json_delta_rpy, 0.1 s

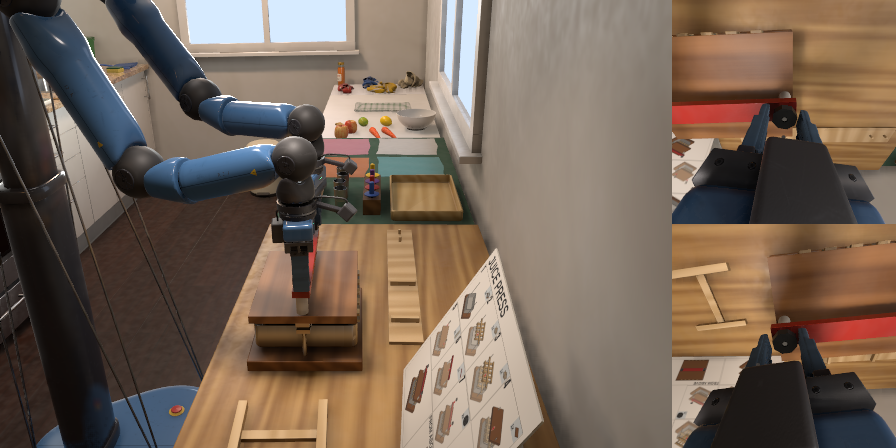R 551 -369 194, 0 0 -100, -8 100 0, 41. L 553 -126 194, 0 0 -100, 23 97 0, 41. Base. Camera 654 -1320 709, -4 92 -40, 100 3 -3

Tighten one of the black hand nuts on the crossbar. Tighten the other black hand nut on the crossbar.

{}
